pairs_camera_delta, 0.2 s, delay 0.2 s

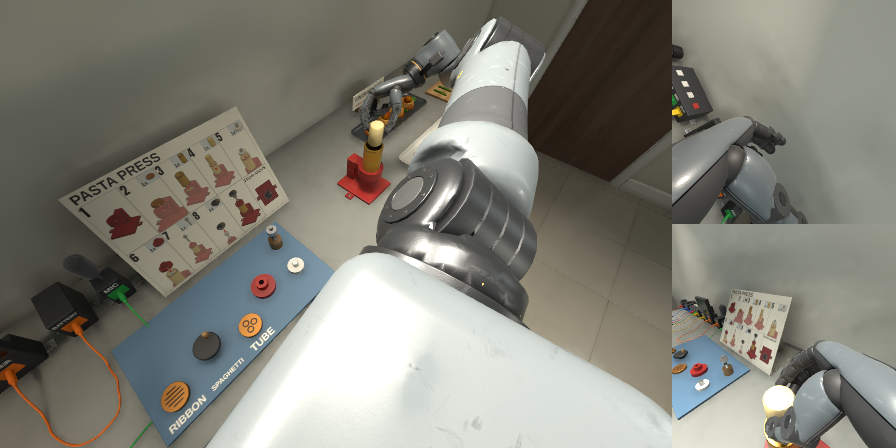R 107 -257 722, -20 94 29, -95 -25 16, 34, tips 17 20 124, 26 70 125, 6 70 124, -13 41 63. L -509 159 110, 7 -84 54, 93 -14 -34, 96, tips 17 13 122, 29 -106 123, 6 -107 125, -18 -107 121. Base. Head -56 55. Camera 676, 0 -57 -82

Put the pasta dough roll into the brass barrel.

R: position x=-1 y=+12 z=+16 rotation rx=+0.0 ry=+0.0 rz=+0.1 grip=-16 thumb thumb_x=+2 thumb_y=+4 thumb_z=-1 index index_x=+0 index_y=-1 index_z=+0 middle middle_x=+0 middle_y=-2 middle_z=-1 ring ring_x=+0 ring_y=+0 ring_z=+0 | L: position x=+0 y=+0 z=+0 | base forward=+0 left=+0 turn_left=+0.0 | head pan=+0.1 tilt=-0.1
